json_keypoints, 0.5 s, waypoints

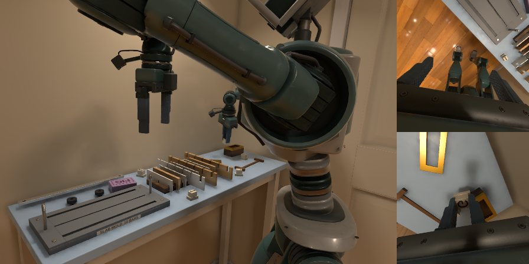R 273 -581 105, 4 -15 -99, 63 -77 15, 23. L 340 138 300, 0 0 -100, 0 -100 0, 110. Base. Camera 97 696 414, 24 -95 -21, -97 -25 4
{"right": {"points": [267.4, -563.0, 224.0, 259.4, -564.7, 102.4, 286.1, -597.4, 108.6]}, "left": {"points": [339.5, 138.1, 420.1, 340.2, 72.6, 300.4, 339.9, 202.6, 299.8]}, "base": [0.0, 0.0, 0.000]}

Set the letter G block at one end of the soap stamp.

{"right": {"points": [242.9, -624.6, 213.4, 241.2, -642.1, 94.3, 258.3, -652.1, 97.2]}, "left": {"points": [339.5, 138.0, 420.1, 340.2, 72.5, 300.4, 339.9, 202.5, 299.8]}}
